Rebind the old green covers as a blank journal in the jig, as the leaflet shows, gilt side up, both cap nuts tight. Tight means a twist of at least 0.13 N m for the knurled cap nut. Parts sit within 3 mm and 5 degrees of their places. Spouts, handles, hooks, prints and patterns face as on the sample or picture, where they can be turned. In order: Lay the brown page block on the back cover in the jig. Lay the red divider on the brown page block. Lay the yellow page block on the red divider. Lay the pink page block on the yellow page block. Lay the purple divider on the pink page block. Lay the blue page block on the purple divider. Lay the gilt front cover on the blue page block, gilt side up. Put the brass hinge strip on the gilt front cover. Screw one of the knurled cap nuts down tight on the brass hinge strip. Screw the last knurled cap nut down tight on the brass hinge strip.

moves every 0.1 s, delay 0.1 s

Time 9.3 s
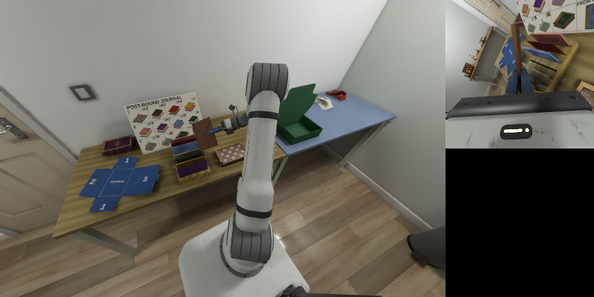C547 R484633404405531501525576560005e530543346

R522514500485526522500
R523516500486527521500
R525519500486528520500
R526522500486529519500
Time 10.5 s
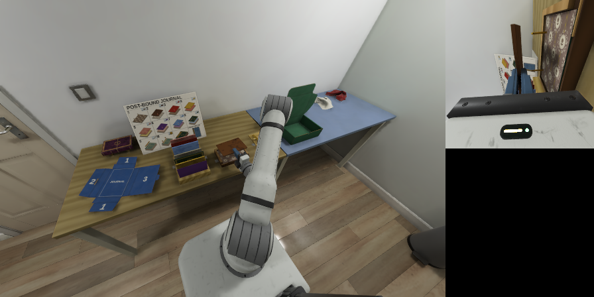C547 R517666403461503592501600498005e545573364

R503504500499503500500
hold
hold
hold
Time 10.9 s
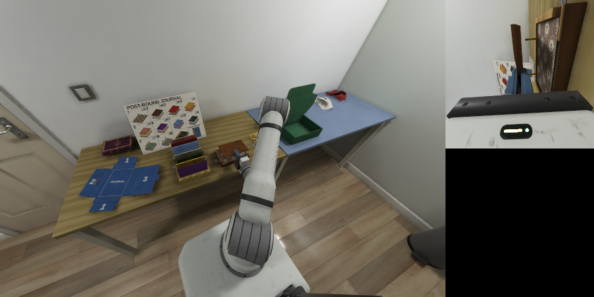C547 R518667403464504593501600497005e545574364

hold
R499501502
R498502503500499500500
R497502503
R497502502500499500500
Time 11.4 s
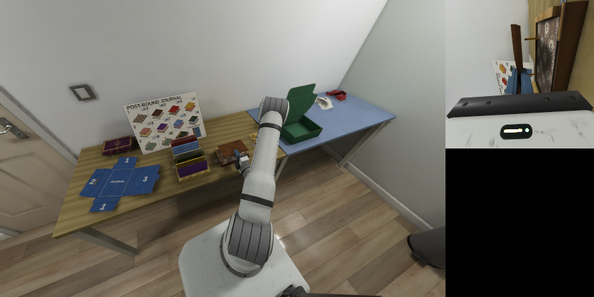C547 R517668404463504593501600497005e544574365

hold
hold
R500500500
hold
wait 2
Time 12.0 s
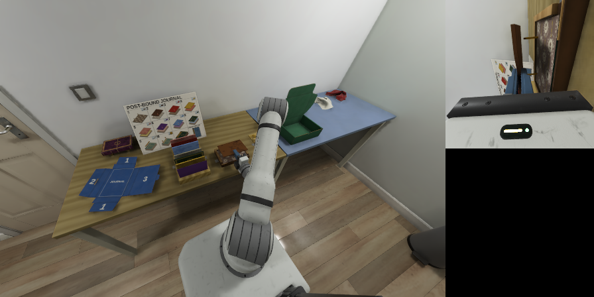C547 R517668405462504593501600496005e544574365

R500501500
R500502500
R500503501
R500503501499500500500
R500504500498500499500
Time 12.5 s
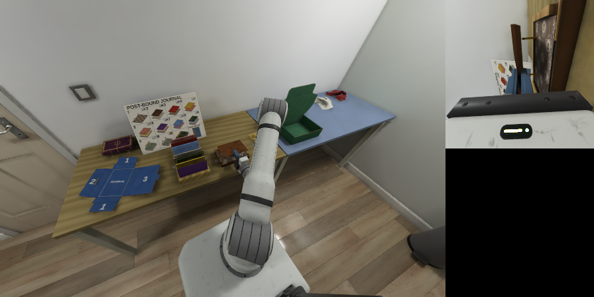C547 R517670405462504593501600496005e544576366

R500506500496500498500
R500508500495500498500
R500507500495500498500
R500505500496500499535
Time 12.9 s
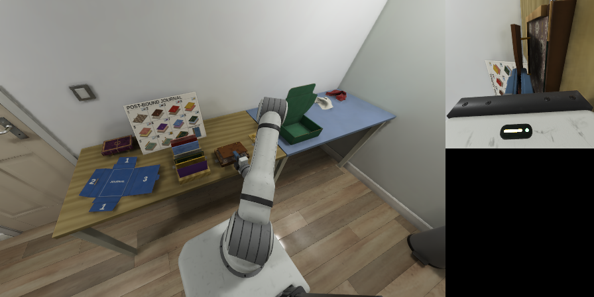C547 R517673405462511592504599489005e544574365

hold
R500501500499500500500
hold
hold
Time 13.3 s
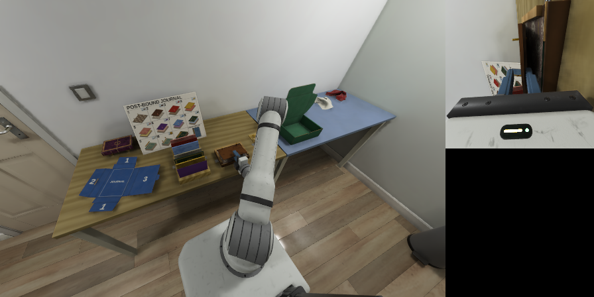C547 R517673405462514592505599487032e543574365

hold
hold
hold
R501499497
R503499494500500500494
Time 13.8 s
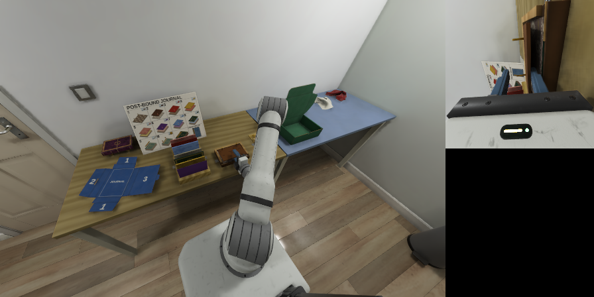C547 R517673405462514592505599487040e544574365

R505499489
R505498484500499500500
R502489483502495500494
R497478487504489500500
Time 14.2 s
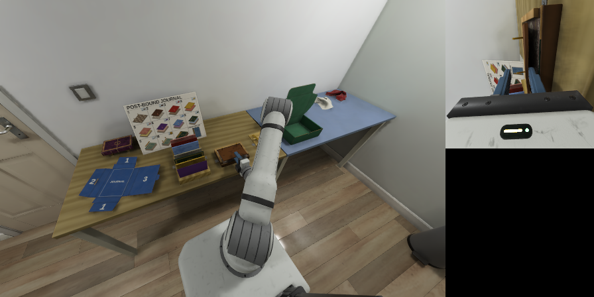C547 R519671399460513591505599488028e549573363

R486467495507480499495
R475462501509472498500
R467465505511467494500
R464471507512464490500
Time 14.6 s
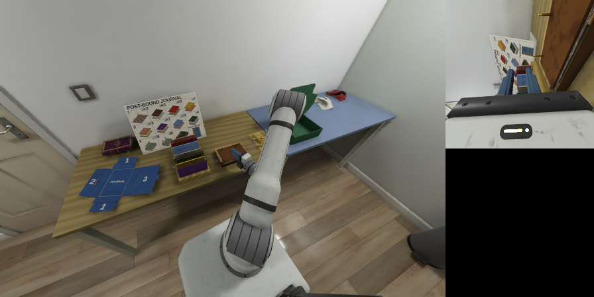C547 R509657398430505571511599504023e550561355

R464478509512464487500
R464483509513465484500
R466488508514466482500
R467490508514468481500
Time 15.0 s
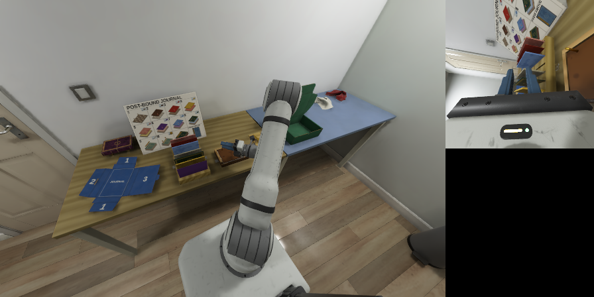C547 R494649402405515529524592531023e541554353

R469493509514469480500
R469495509515470479500
R470497509516471479500
R470498510516471478500
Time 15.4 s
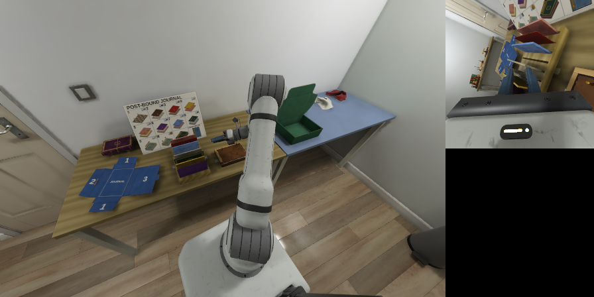C547 R481647406409542493528573562023e527550353

R470499511517472477500
R470500513518473477500
R470501513518474477500
R470503514519474477500
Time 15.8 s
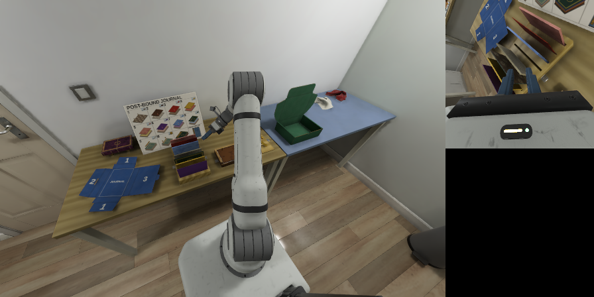C547 R468647411436573475517545588023e512548352

R468505515520474477500
R467506515520474478500
R466509513520474478500
R466512511520474479500
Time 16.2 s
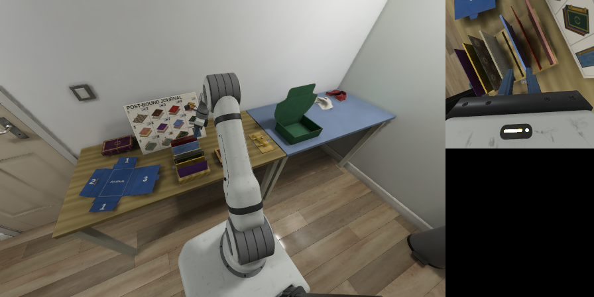C547 R454650417474595483490515598023e495550350

R467517507517477481500
R471522504513481484500
R479525500509487490500
R487526497504494495500
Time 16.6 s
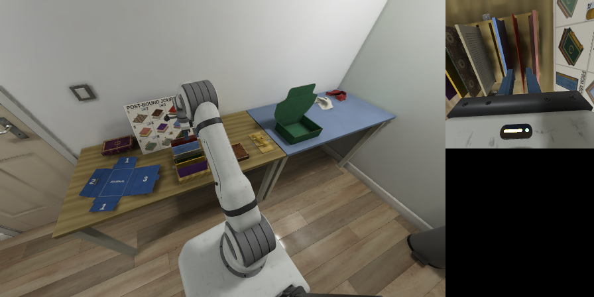C547 R442659419499600499464501593023e481555348

R493520497501498499500
R496514499
R498506499
R500502499
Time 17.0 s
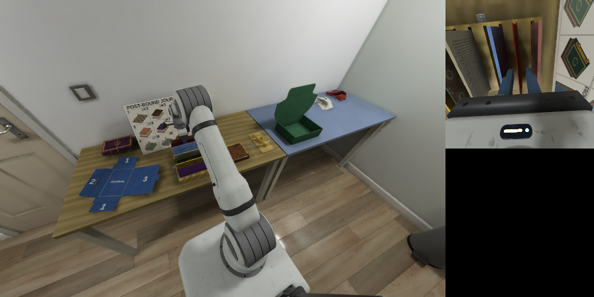C547 R439665419500600500462500593023e478558350

hold
hold
R500499500500500500494
hold
hold
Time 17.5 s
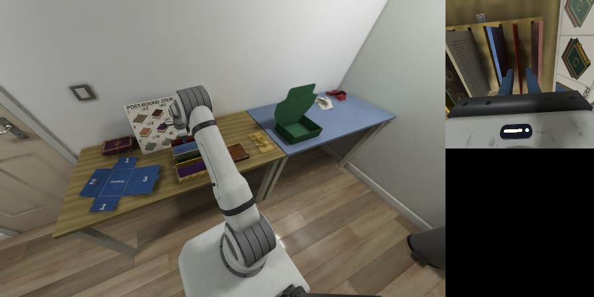C547 R439665419500600500462500593017e478558350

R500500500500500500494
hold
R500500500500500500496
hold
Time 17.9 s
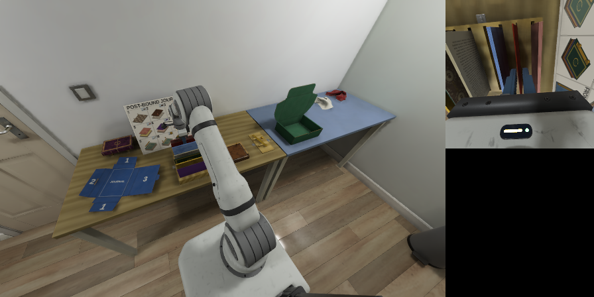C547 R439665419500600500462500593007e478558350

R501500499500500500497
hold
hold
R500499500
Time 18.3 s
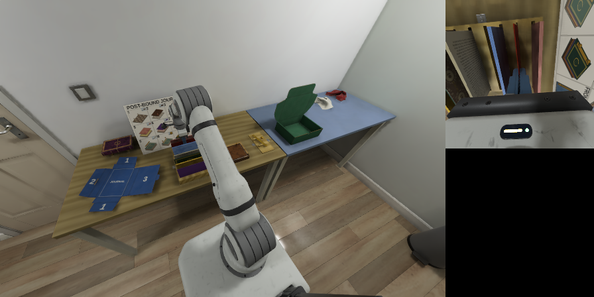C547 R439665419500600500462500593001e478558350

R500494500
R500488500
R500478500
R501469500
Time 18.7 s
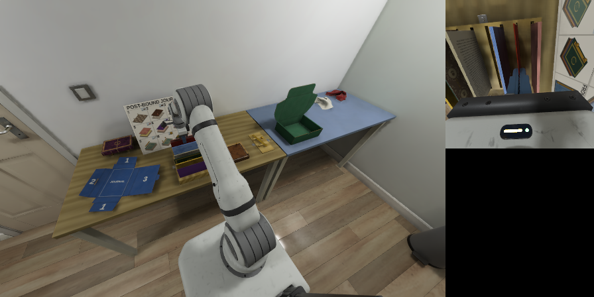C547 R439662419500600500462500593001e479557349

R505460502
R509456504
R515454506500501501500
R520455507498503503500
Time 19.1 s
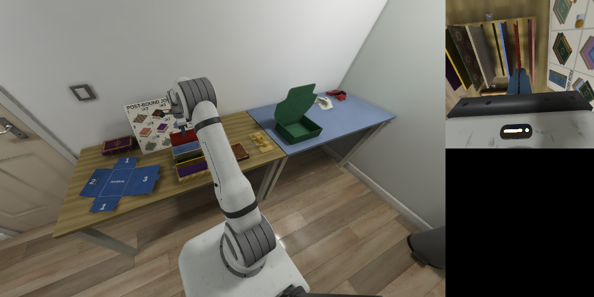C547 R443642420499600500463500593001e484549344

R525459506495508508500
R527466503492513514500
R528476499488518519500
R528484495485521522500
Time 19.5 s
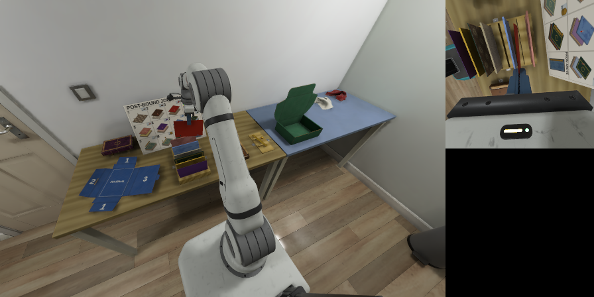C547 R454628422480597491480505598001e495543343

R527493493482521524500
R526498491481521524500
R525503490481521524500
R523505490481522524500
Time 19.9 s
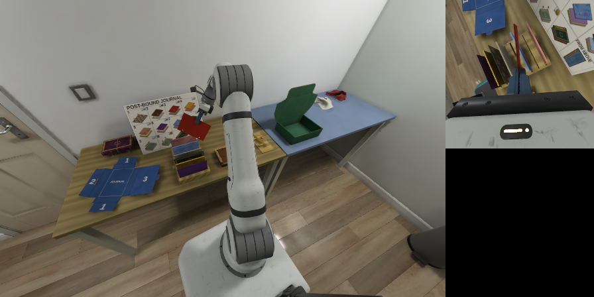C547 R464626418447582479502526597001e506543345

R522507490481522524500
R522509490481522524500
R523511491481523524500
R523511492482523523500
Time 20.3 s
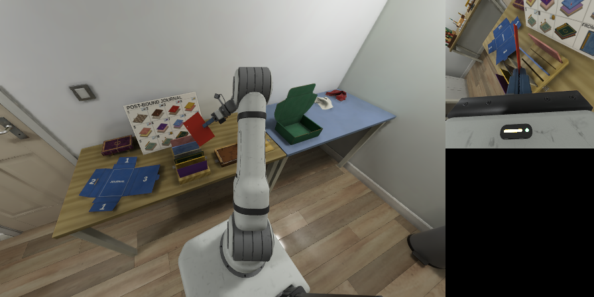C547 R475630414413547485519559579001e522546349

R523512493482524523500
R523513494483525522500
R524515494483525521500
R525517494484526520500
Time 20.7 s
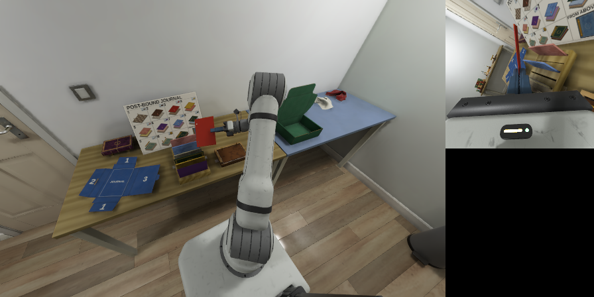C547 R484635411402519508520580556001e530549351

R526520494484528519500
R528522494484529518500
R530525494485530516500
R531529494485530514500
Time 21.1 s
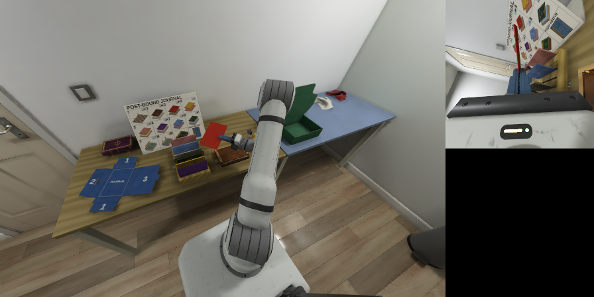C547 R497645409414497551512596525001e541557356

R533533493486531511500
R534537493487532509500
R532537493488530506500
R527535494490525503500
